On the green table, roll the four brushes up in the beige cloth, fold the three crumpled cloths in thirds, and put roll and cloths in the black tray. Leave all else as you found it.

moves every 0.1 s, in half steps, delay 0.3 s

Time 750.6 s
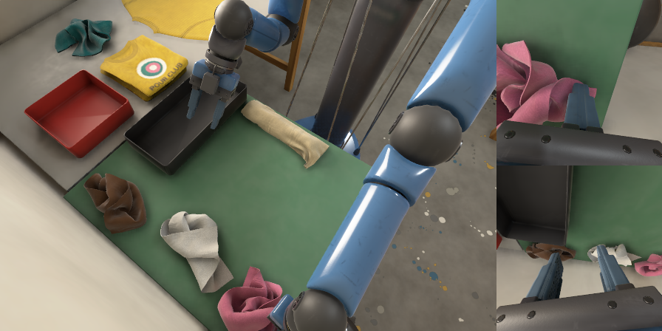C563 R471639356467582454592519467050e522637440 L520675247489599489574501433000e569593317

L503474494495496503500
L504476491496496502529
L503486489496496502500
L502496487496498502524
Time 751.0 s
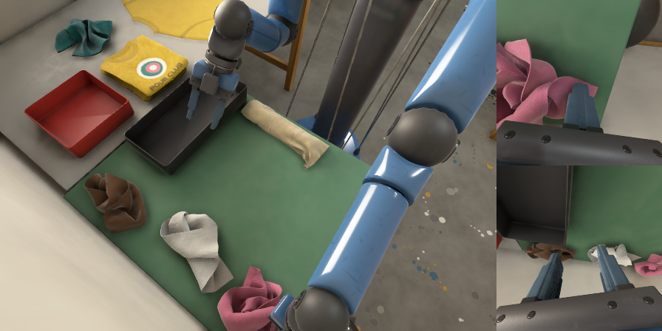C563 R471639356467582454592519467050e522637440 L520672246488598487575500434000e571599320

L502502487
L500504488
L500508491
L500512496498500501500
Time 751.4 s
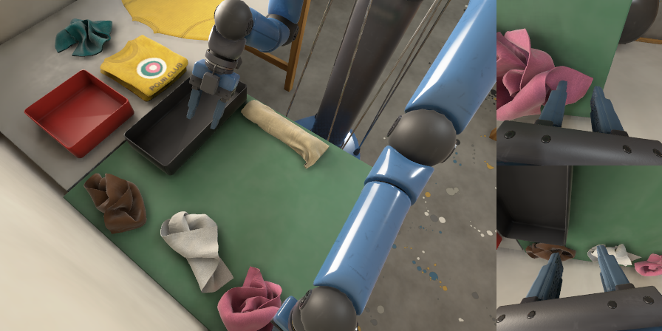C563 R471639356467582454592519467050e522637440 L521669244487598484577500436039e572599320

L500516500
L498516501
hold
L500502500
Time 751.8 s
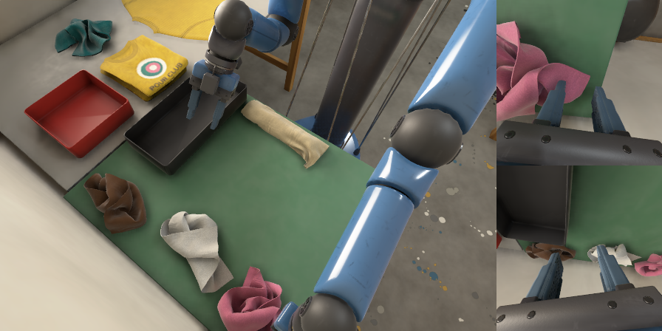C563 R471639356467582454592519467050e522637440 L521671242487598484577500436039e571596317

hold
hold
hold
L500502500
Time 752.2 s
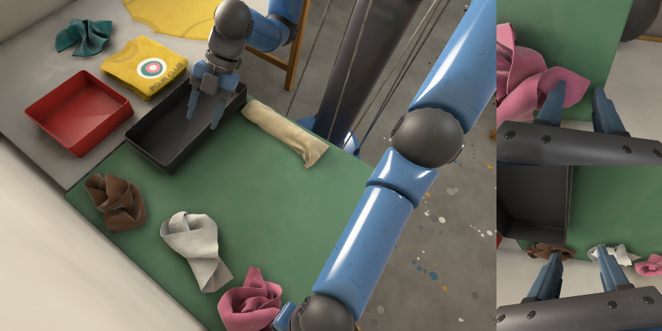C563 R471639356467582454592519467050e522637440 L521674242487598484577500436039e570594317

L500504500
L499506498
L499506498
L500506500
L500506500500500500495
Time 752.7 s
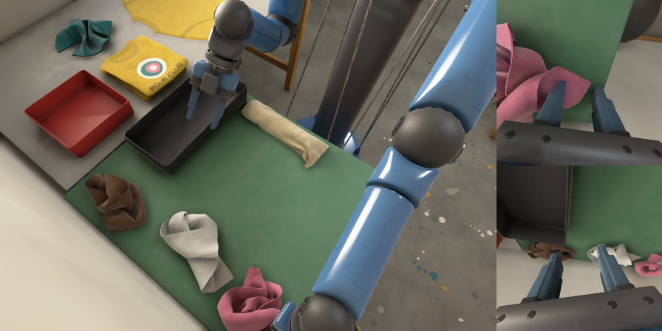C563 R471639356467582454592519467050e522637440 L521674242487598484577500436039e570594316

L498506501
L497506504
L497506504
L497506504500500500496
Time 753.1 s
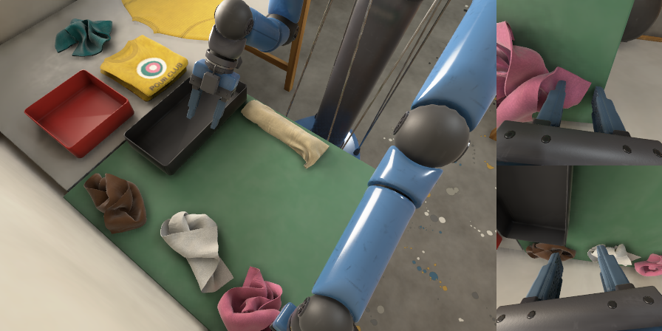C563 R472639356466582454592519467050e522637440 L521674242486598484577500436039e569591315

L497506504
L497506504500500500496
L497506504
L497508504502500499496
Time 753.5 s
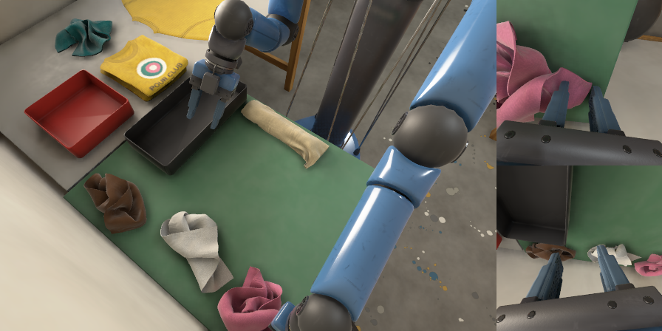C563 R472639356467582454592519467050e522637440 L520674242486598484576500436031e569592315

L498508505
L498508505499500498496
L497508504
L497508504500500500496
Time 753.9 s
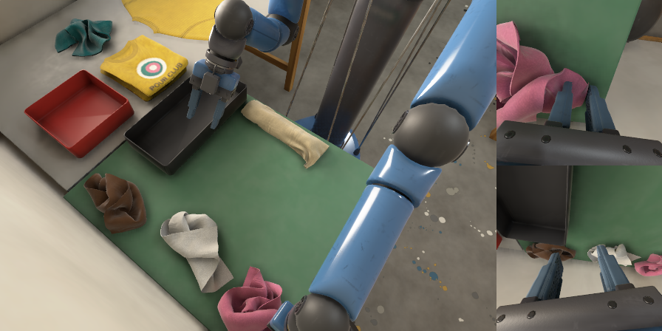C563 R472639356466582454592519467050e522637440 L519674243486598484576500435023e569590315

L498508505
L498508505500500500496
L497508506
L497508504502500499497
